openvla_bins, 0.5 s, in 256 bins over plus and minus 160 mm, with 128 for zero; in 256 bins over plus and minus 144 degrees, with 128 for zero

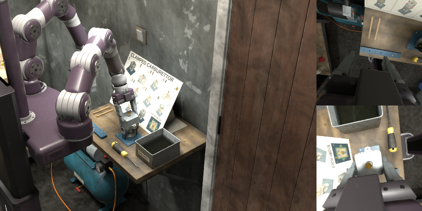R -139 47 1981, 22 93 29, -77 35 -53, 68. L -343 -96 2096, 0 83 55, 63 43 -65, 78. Base. Camera 1255, 0 -83 -55

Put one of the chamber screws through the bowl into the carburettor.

128 117 121 128 128 128 223 128 128 128 128 128 128 211 128 128 128
